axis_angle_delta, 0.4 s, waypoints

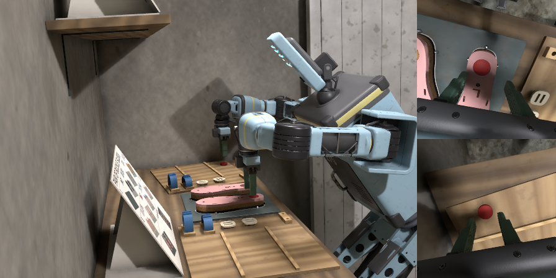R 420 -541 67, 0 0 -100, -6 100 0, 41. L 441 53 75, 1 0 -100, 0 100 0, 69. Base. Camera 793 1575 559, -14 -97 -19, -99 16 -6

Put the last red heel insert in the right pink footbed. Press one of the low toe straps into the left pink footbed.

right position: 0.1 -0.2 0.0; rotation: -0.11 0.00 0.99 0.4
left position: 12.0 10.4 2.0; rotation: -0.41 0.91 0.03 0.5; gripper: 8.2
base: 0.0 0.0 0.0
